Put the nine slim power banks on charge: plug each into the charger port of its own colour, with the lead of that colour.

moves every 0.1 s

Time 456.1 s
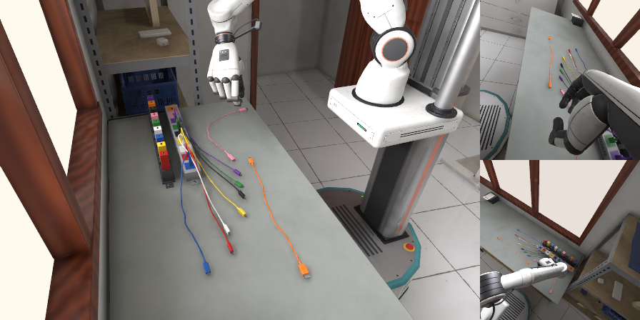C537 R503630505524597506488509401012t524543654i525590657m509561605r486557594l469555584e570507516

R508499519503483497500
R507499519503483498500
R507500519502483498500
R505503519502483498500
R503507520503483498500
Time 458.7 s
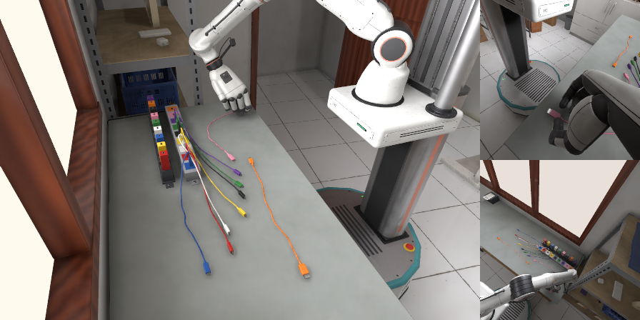C537 R504660548521593531554516417012t524543654i525590657m509561605r486557594l469555584e547534528

R505508502500502501500
R501504499
hold
R501499500500500500500
hold
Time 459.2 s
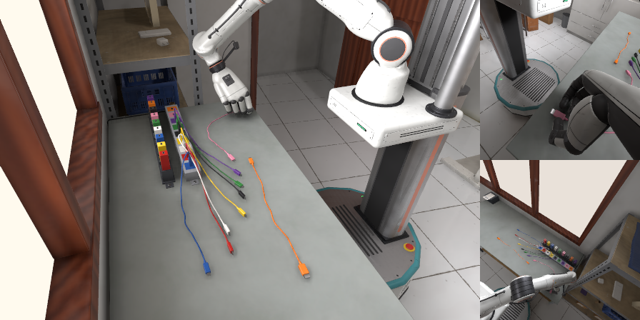C537 R505662549521593531552516416012t524543654i525590657m509561605r486557594l469555584e547535528

hold
R501500499
R501501499
R501502500
R501502500
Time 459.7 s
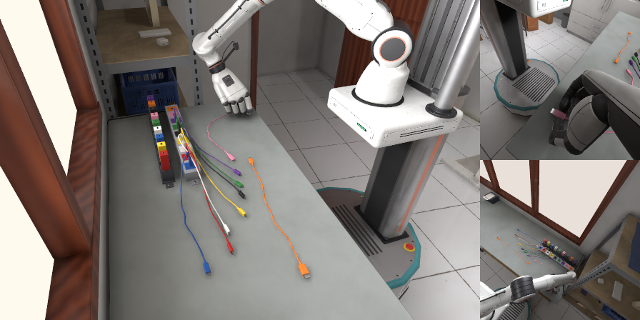C537 R505663549521593531552516416012t524543654i525590657m509561605r486557594l469555584e547535529

R501501500
R501501500
R501502500
R501499500
hold
Ri499501500
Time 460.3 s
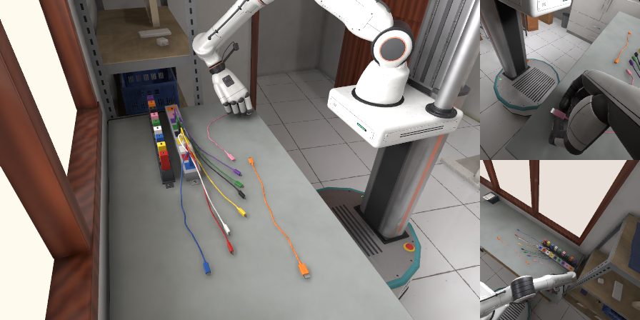C537 R505663549521593531552516416012t524543654i525590657m509561605r486557594l469555584e547536529

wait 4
R501498499t500503500i500498500
Rt500505500i500496500
Ri500495500
R501499500t500503500i500495500
Rt500502500i500495500
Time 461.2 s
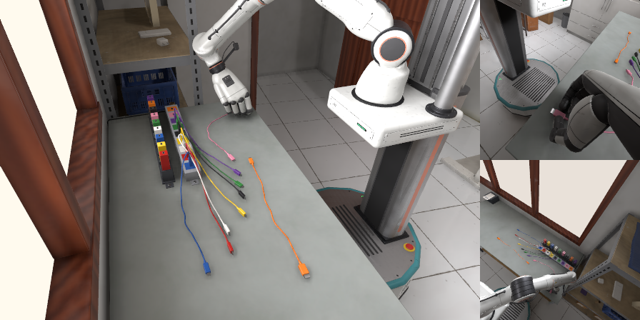C537 R505663549521593531552516416005t524547654i525586657m509561605r486557594l469555584e547535528

Rt500502500i500495500
Rt501503500i501495500
Rt501503500i501495500
Rt500499500i500499500
Rt501508496i501492495m500501498r500500498l501500499
